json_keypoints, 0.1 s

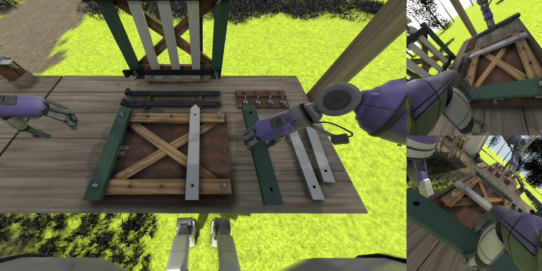R 335 -188 919, 1 -1 -100, -5 100 -1, 45, tips 15 17 124, 21 77 125, 4 77 125, -12 77 122. L 351 430 991, 0 0 -100, -50 87 0, 55, tips 15 -12 125, 21 -81 126, 4 -82 126, -12 -82 122. Base. Head 0 60. Camera 137 0 1333, 50 0 -87, 0 -100 0
{"right": {"points": [334.4, -187.2, 1038.9, 337.0, -220.2, 919.1, 333.7, -155.4, 918.7], "thumb": [15.4, 16.8, 124.5], "index": [21.2, 76.5, 125.3], "middle": [4.1, 76.8, 125.1], "ring": [-12.2, 76.7, 121.8]}, "left": {"points": [351.1, 430.0, 1110.6, 332.6, 462.0, 990.5, 369.8, 397.1, 990.8], "thumb": [15.4, -11.7, 124.8], "index": [21.3, -81.4, 125.6], "middle": [3.6, -81.6, 125.6], "ring": [-12.1, -82.5, 121.8]}, "base": [0.0, 0.0, 0.000], "head": [0.002, 1.052]}

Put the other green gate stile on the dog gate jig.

{"right": {"points": [342.7, -134.1, 1058.9, 344.3, -159.6, 939.0, 342.2, -109.8, 938.8], "thumb": [15.2, 37.7, 120.4], "index": [21.0, 65.6, 123.4], "middle": [4.2, 71.3, 124.0], "ring": [-12.5, 72.5, 120.7]}, "left": {"points": [351.7, 430.3, 1110.2, 333.2, 462.3, 990.0, 370.4, 397.4, 990.3], "thumb": [15.5, -11.1, 124.8], "index": [21.3, -81.6, 125.6], "ring": [-12.1, -82.6, 121.8]}, "base": [0.0, 0.1, 0.000], "head": [0.002, 1.049]}
